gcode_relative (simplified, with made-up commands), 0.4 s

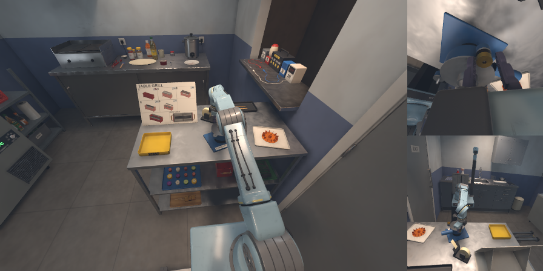R 768 26 985, 0 0 -100, 82 -57 0, 34. Base. Head -6 44. Camera 21 177 1582, 71 -7 -70, -10 -100 0

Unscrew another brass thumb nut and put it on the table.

G91 G1 X10.4 Y5.8 Z0.1 A0.5 B0.1 C-45.0 S33.7
